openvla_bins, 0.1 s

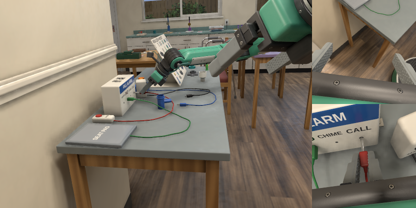R -59 -62 1220, -66 65 37, 19 -33 92, 15. L 143 -59 412, -37 41 84, 90 -8 44, 110. Base. Camera 384, -6 -95 -32

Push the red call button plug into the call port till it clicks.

124 128 128 128 128 128 0 128 128 128 128 128 128 255 128 128 128
